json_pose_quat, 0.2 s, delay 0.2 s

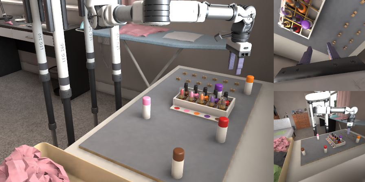R 716 329 160, -1 1 -100, -85 53 1, 51. Base. Camera 1224 -638 540, -69 59 -43, 65 76 0
{"arm": {"position": [0.716, 0.329, 0.160], "rotation": [0.001, 0.487, -0.873, -0.007], "gripper": 0.051}, "base": [0.000, 0.000, 0.000]}

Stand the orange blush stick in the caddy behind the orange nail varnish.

{"arm": {"position": [0.730, 0.419, 0.155], "rotation": [-0.005, 0.487, -0.874, -0.005]}}
